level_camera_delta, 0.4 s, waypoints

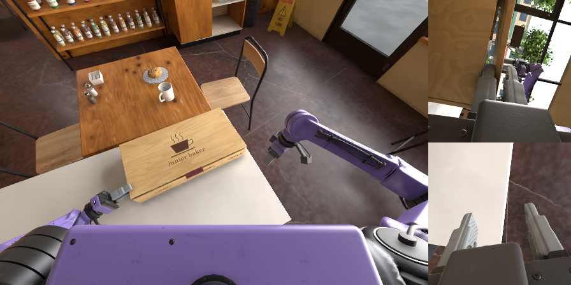R 234 612 283, -13 99 -5, 76 13 64, 60. L -346 681 171, 81 1 59, -2 -100 5, 14. Base. Head 0 60. Camera 777, 0 87 50, 100 0 0

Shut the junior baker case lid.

R499500500 L495500497500500500499 B500500500 E500499
